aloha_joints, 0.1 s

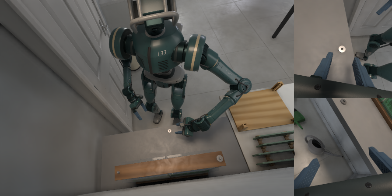R joints -27 18 -18 122 -145 51 -90, 292 -73 46, 42 60 -68, 83 5 56, 110. L joints 1 57 -27 111 -95 59 -62, 342 202 87, 8 -64 -76, -99 -13 1, 45. Torso joints 485. Base. Camera 637 254 1076, -41 -29 -87, -33 93 -16
[0.015, 0.990, -0.477, 1.943, -1.659, 1.022, -1.087, 0.41, -0.479, 0.316, -0.315, 2.125, -2.525, 0.884, -1.577, 1.00, 0.485, 0.000, 0.000, 0.000]

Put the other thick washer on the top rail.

[0.021, 0.973, -0.490, 1.932, -1.675, 1.020, -1.086, 0.41, -0.479, 0.315, -0.315, 2.125, -2.526, 0.885, -1.576, 1.00, 0.485, 0.000, 0.000, 0.000]
